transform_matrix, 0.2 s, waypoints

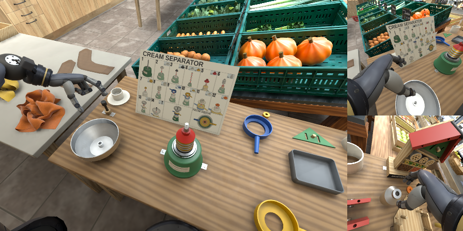R 386 -842 936, 0 0 -100, 72 -69 0, 60, tips 15 10 125, 24 85 126, 6 84 125, -10 40 66, -21 39 59. L 491 361 991, -25 -53 -81, -90 44 -1, 84, tips 15 3 124, 24 -97 125, 6 -96 125, -10 -40 66, -21 -40 59. Base. Head 9 50. Camera 126 11 1407, 63 10 -77, 15 -99 0
right matrix: 0.689 0.724 -0.003 0.386 0.724 -0.689 -0.003 -0.842 -0.004 0.000 -1.000 0.936; gripper: 0.060; thumb: 0.015 0.010 0.125; index: 0.024 0.085 0.126; middle: 0.006 0.084 0.125; ring: -0.010 0.040 0.066; little: -0.021 0.039 0.059
left matrix: -0.359 -0.899 -0.250 0.491 -0.728 0.437 -0.527 0.361 0.584 -0.007 -0.812 0.991; gripper: 0.084; thumb: 0.015 0.003 0.124; index: 0.024 -0.097 0.125; middle: 0.006 -0.096 0.125; ring: -0.010 -0.040 0.066; little: -0.021 -0.040 0.059
base: 0.000 0.000 0.000
head: 0.151 0.880

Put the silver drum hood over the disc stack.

right matrix: 0.689 0.724 -0.002 0.387 0.724 -0.689 -0.003 -0.841 -0.004 0.001 -1.000 0.926; gripper: 0.051; thumb: 0.015 0.015 0.125; index: 0.024 0.081 0.126; middle: 0.006 0.079 0.125
left matrix: -0.359 -0.899 -0.250 0.491 -0.728 0.438 -0.527 0.362 0.584 -0.007 -0.812 0.991
head: 0.153 0.880
